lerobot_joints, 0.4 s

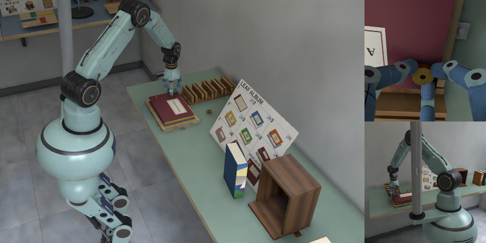R joints -37 42 97 -7 36 -33, 408 323 59, 0 0 -100, 26 97 0, 19, tips 0 -19 146, 11 10 145, -15 13 146. Torso joints 293. Base. Camera 72 -1390 1198, 18 77 -61, 97 -22 0
{"j1.pos": -36.9, "j2.pos": 41.9, "j3.pos": 96.7, "j4.pos": -6.5, "j5.pos": 36.0, "j6.pos": -33.2, "grip.pos": 13, "thumb_x.pos": 0.0, "thumb_y.pos": -18.6, "thumb_z.pos": 145.7, "index_x.pos": 10.9, "index_y.pos": 9.7, "index_z.pos": 144.7, "middle_x.pos": -14.6, "middle_y.pos": 12.8, "middle_z.pos": 145.8, "t1.pos": 293.3, "forward.pos": 0.0, "left.pos": 0.0, "turn_left.pos": 0.0}

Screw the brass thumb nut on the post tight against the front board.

{"j1.pos": -36.5, "j2.pos": 42.0, "j3.pos": 96.5, "j4.pos": -6.5, "j5.pos": 36.1, "j6.pos": -31.6, "grip.pos": 3, "thumb_x.pos": 0.0, "thumb_y.pos": -1.0, "thumb_z.pos": 136.6, "index_x.pos": -8.6, "index_y.pos": 2.4, "index_z.pos": 132.8, "middle_x.pos": 0.5, "middle_y.pos": -14.2, "middle_z.pos": 129.8, "t1.pos": 293.4, "forward.pos": 0.0, "left.pos": 0.1, "turn_left.pos": 0.0}
